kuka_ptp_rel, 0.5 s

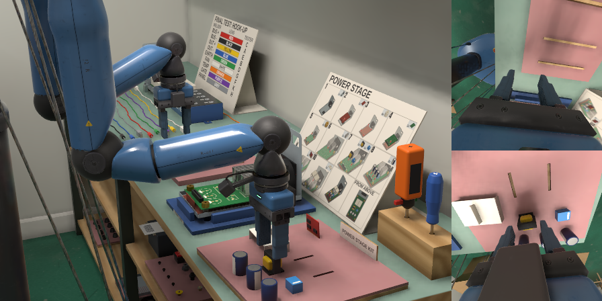R joints 20 -6 107 0 -101 -23, 380 -323 70, 0 0 -100, 6 -100 0, 55. L joints 7 -8 122 0 -113 -97, 368 252 137, 0 0 -100, 100 0 0, 50. Torso joints 729. Base. Camera -138 -1462 704, 33 88 -33, 93 -36 -3

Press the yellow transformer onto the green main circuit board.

R: PTP_REL {A1 0.02, A2 0.09, A3 -4.63, A4 -0.02, A5 4.47, A6 -0.53}
R: GRIP(28.2)
